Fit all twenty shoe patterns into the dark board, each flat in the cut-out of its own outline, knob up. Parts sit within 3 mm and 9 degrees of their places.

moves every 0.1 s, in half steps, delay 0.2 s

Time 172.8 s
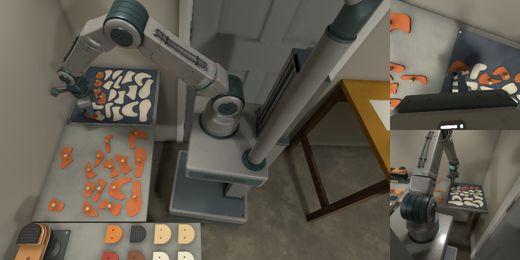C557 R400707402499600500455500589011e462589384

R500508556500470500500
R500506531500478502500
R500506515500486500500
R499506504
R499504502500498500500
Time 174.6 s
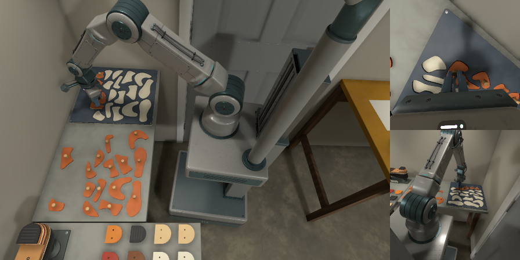C557 R400715415499600500435500576011e459595395

hold
hold
hold
R500484500
R500468498500498500500
R500458492500490500500
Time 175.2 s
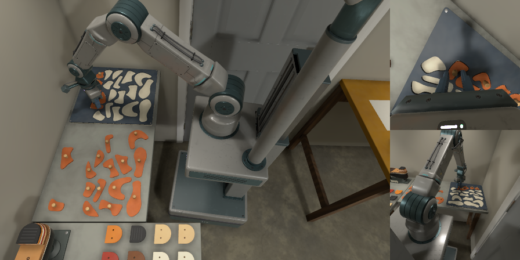C557 R400716415499600500435500576028e459595395

R503462479498482500500
R506472457499474502500
R508486436499466502500
R511494413497462503500
R512498400496462501500
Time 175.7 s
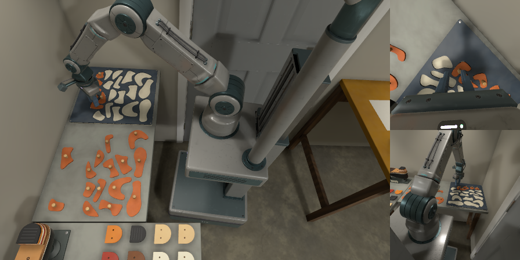C557 R400707409498600499425500566028e463589394

R514500393496464501500
R514500393496462501500e503488456
R514500393496462501500e503490456
R512498394496462501500e503494462
R514500393496462501500
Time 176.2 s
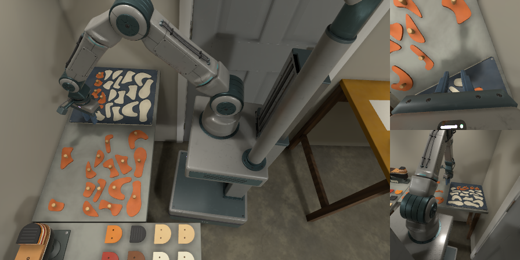C557 R403707382498600495407500537028e465585385

R514500393496464501500
R514500393496464501500
R513500396496462499500
R512504402496462499500
R512506408496464499500
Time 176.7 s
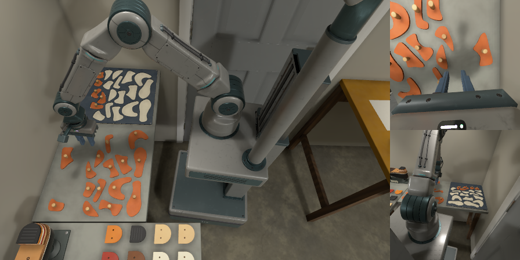C557 R407707352500600491400500500028e465585373

R510510427496466501500
R507512447496470501500
R505512470498478499500
R502510485498486499500
R501506496
